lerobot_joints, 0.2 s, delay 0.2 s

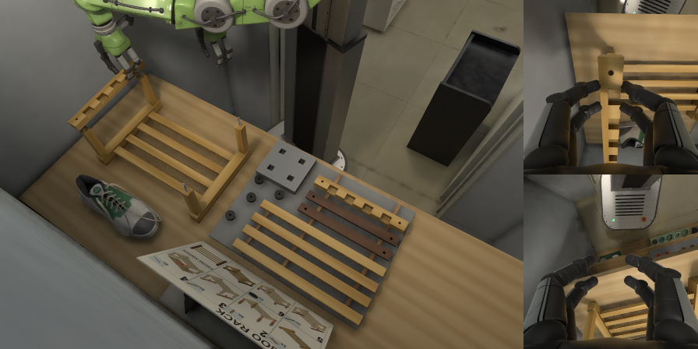R joints -17 -60 45 123 127 138 54, 222 -157 145, 0 0 -100, 0 100 0, 42, tips 18 -29 147, 18 29 147, -18 29 147, -18 -28 147. L joints -45 42 29 31 135 127 105, 500 -220 222, 1 0 -100, -27 96 0, 26, tips 18 21 146, 18 -21 146, -18 -21 146, -18 21 146. Torso joints 826. Base. Camera 696 690 1024, -29 -40 -87, -76 65 -4
{"right_j1.pos": -16.8, "right_j2.pos": -60.0, "right_j3.pos": 44.6, "right_j4.pos": 123.5, "right_j5.pos": 127.5, "right_j6.pos": 138.0, "right_j7.pos": 54.3, "right_grip.pos": 33, "right_thumb_x.pos": 18.4, "right_thumb_y.pos": -29.1, "right_thumb_z.pos": 147.0, "right_index_x.pos": 18.4, "right_index_y.pos": 28.8, "right_index_z.pos": 146.6, "right_middle_x.pos": -18.4, "right_middle_y.pos": 28.8, "right_middle_z.pos": 146.8, "right_ring_x.pos": -18.4, "right_ring_y.pos": -28.5, "right_ring_z.pos": 146.7, "left_j1.pos": -44.9, "left_j2.pos": 42.0, "left_j3.pos": 28.9, "left_j4.pos": 31.1, "left_j5.pos": 134.6, "left_j6.pos": 127.1, "left_j7.pos": 105.4, "left_grip.pos": 21, "left_thumb_x.pos": 18.4, "left_thumb_y.pos": 20.6, "left_thumb_z.pos": 145.7, "left_index_x.pos": 18.4, "left_index_y.pos": -21.3, "left_index_z.pos": 145.8, "left_middle_x.pos": -18.4, "left_middle_y.pos": -20.6, "left_middle_z.pos": 145.8, "left_ring_x.pos": -18.4, "left_ring_y.pos": 21.4, "left_ring_z.pos": 145.6, "t1.pos": 825.8, "forward.pos": 0.0, "left.pos": 0.0, "turn_left.pos": 0.0}

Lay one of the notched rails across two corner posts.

{"right_j1.pos": -16.7, "right_j2.pos": -60.0, "right_j3.pos": 44.6, "right_j4.pos": 123.5, "right_j5.pos": 127.5, "right_j6.pos": 138.0, "right_j7.pos": 54.2, "right_grip.pos": 33, "right_thumb_x.pos": 18.4, "right_thumb_y.pos": -29.1, "right_thumb_z.pos": 147.1, "right_index_x.pos": 18.4, "right_index_y.pos": 29.6, "right_index_z.pos": 146.6, "right_middle_x.pos": -18.4, "right_middle_y.pos": 28.6, "right_middle_z.pos": 146.9, "right_ring_x.pos": -18.4, "right_ring_y.pos": -28.1, "right_ring_z.pos": 146.8, "left_j1.pos": -44.9, "left_j2.pos": 41.4, "left_j3.pos": 28.9, "left_j4.pos": 31.6, "left_j5.pos": 134.6, "left_j6.pos": 126.8, "left_j7.pos": 105.6, "left_grip.pos": 9, "left_thumb_x.pos": 18.4, "left_thumb_y.pos": 2.5, "left_thumb_z.pos": 138.7, "left_index_x.pos": 18.4, "left_index_y.pos": 6.3, "left_index_z.pos": 134.0, "left_middle_x.pos": -18.4, "left_middle_y.pos": 4.4, "left_middle_z.pos": 134.8, "left_ring_x.pos": -18.4, "left_ring_y.pos": -4.6, "left_ring_z.pos": 134.6, "t1.pos": 825.8, "forward.pos": 0.0, "left.pos": -0.1, "turn_left.pos": 0.0}
